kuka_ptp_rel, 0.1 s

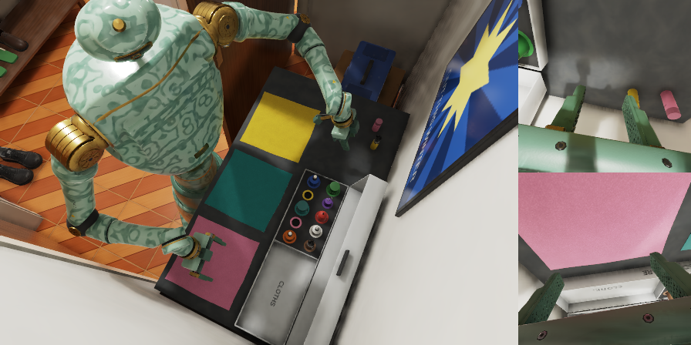R joints -3 31 -22 117 46 -83 33, 379 -219 92, 44 18 -88, -38 92 0, 110. L joints 24 56 -38 99 67 -83 73, 454 396 131, 33 9 -94, -29 96 -1, 48. Torso joints 503. Base. Camera 635 -207 1299, -27 24 -93, 75 66 -5

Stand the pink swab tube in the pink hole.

L: PTP_REL {A1 0.03, A2 0.93, A3 0.91, A4 -2.79, A5 1.05, A6 1.48, A7 -1.58}
